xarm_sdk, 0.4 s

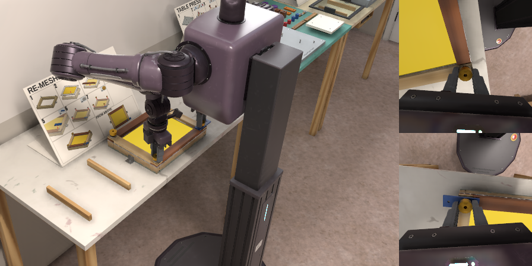R 226 -157 67, 0 0 -100, -19 98 -1, 27. L 224 109 68, 0 0 -100, -95 31 0, 27. Base. Camera -575 1069 1131, 44 -66 -61, -80 -59 7
right.set_servo_cartesian([226.2, -156.7, 66.9, -179.7, 0.1, -169.0])
right.set_gripper_position(206)
left.set_servo_cartesian([224.2, 109.3, 68.2, 179.8, 0.0, -108.1])
left.set_gripper_position(209)
base.move(0.0, 0.0, 0.0)

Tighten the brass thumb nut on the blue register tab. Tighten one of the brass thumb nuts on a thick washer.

right.set_servo_cartesian([225.4, -155.8, 67.3, -180.2, 0.2, -169.1])
right.set_gripper_position(291)
left.set_servo_cartesian([226.5, 109.6, 67.8, 179.8, 0.0, -108.0])
left.set_gripper_position(294)
base.move(0.1, 0.0, 0.0)
